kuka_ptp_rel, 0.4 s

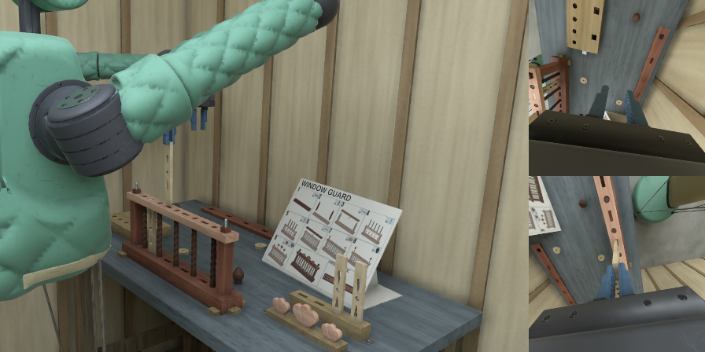R joints 119 7 -104 115 -67 70 11, 505 208 408, 0 0 -100, -100 -1 0, 8. L joints 106 62 -102 94 97 -91 -59, 802 483 393, 0 0 -100, 100 0 0, 30. Torso joints 774. Base. Camera -319 -1099 666, 66 72 -22, 74 -67 5

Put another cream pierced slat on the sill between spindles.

R: PTP_REL {A1 -0.86, A2 -0.33, A3 -0.90, A4 0.56, A5 -1.39, A6 -0.96, A7 0.84}
R: GRIP(0.0)
